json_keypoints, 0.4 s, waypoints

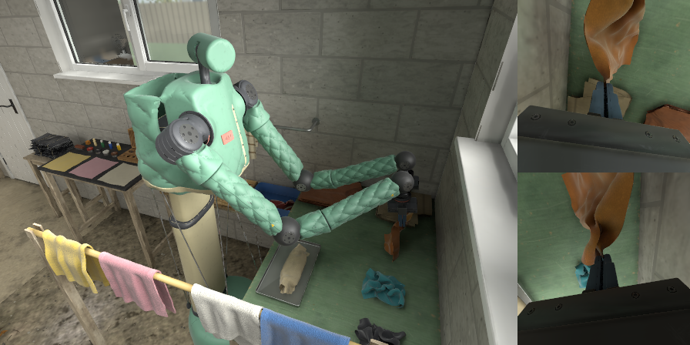R 868 145 1036, 18 0 -98, 98 8 17, 2. L 872 325 1034, 18 0 -98, -98 0 -18, 3. Base. Camera 765 -1029 1974, -37 77 -53, 92 40 -6
{"right": {"points": [846.5, 144.6, 1154.0, 856.8, 144.1, 1033.9, 878.3, 145.8, 1037.7]}, "left": {"points": [851.4, 324.8, 1152.4, 861.2, 324.6, 1032.3, 883.6, 324.7, 1036.3]}, "base": [0.0, 0.0, 0.000]}

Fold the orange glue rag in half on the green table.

{"right": {"points": [796.4, 134.8, 1183.8, 818.7, 134.6, 1065.3, 841.4, 135.7, 1072.0]}, "left": {"points": [799.4, 330.6, 1182.8, 821.8, 331.2, 1064.3, 844.6, 331.2, 1070.9]}}
